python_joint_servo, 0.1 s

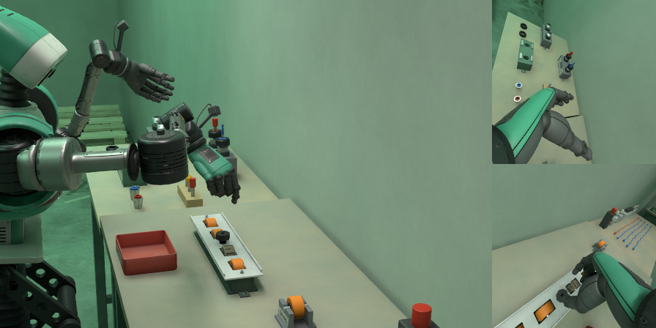R joints 99 23 -91 103 61 -105 142, 506 -33 175, 21 21 -95, 50 -86 -8, 28, tips 15 17 124, 15 77 125, 6 43 74, -10 40 66, -21 39 59. L joints 32 47 17 140 35 -114 132, 444 361 375, 90 -29 -34, -12 -89 43, 96, tips 15 12 123, 21 -106 124, 4 -106 125, -13 -107 122, -28 -104 102. Torso joints 284. Base. Camera 89 -1733 796, 25 92 -30, 96 -26 1
right.servo_j([1.735, 0.407, -1.597, 1.804, 1.070, -1.824, 2.479])
right.gripper.move(0.028)
right.move_thumb(0.015, 0.017, 0.124)
right.move_index(0.015, 0.077, 0.125)
right.move_middle(0.006, 0.043, 0.074)
right.move_ring(-0.010, 0.040, 0.066)
right.move_little(-0.021, 0.039, 0.059)
left.servo_j([0.559, 0.824, 0.303, 2.442, 0.606, -1.985, 2.305])
left.gripper.move(0.096)
left.move_thumb(0.015, 0.012, 0.123)
left.move_index(0.021, -0.106, 0.124)
left.move_middle(0.004, -0.106, 0.125)
left.move_ring(-0.013, -0.107, 0.122)
left.move_little(-0.028, -0.104, 0.102)
torso.move(0.284)
base.move(0.000, 0.000, 0.000)

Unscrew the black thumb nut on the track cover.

right.servo_j([1.786, 0.309, -1.669, 1.673, 1.199, -1.882, 2.459])
right.move_middle(0.006, 0.043, 0.075)
right.move_little(-0.021, 0.039, 0.060)
left.servo_j([0.561, 0.824, 0.302, 2.440, 0.607, -1.986, 2.305])
